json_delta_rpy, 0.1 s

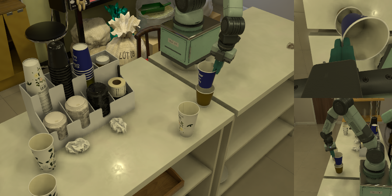R 338 -210 213, -15 -5 -99, -95 -27 16, 4. Camera 1023 -1235 1032, -58 52 -63, 67 74 0

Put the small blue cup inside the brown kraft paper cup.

{"arm": {"position": {"x": -0.2, "y": 0.1, "z": -12.3}, "grip": 0.00}}
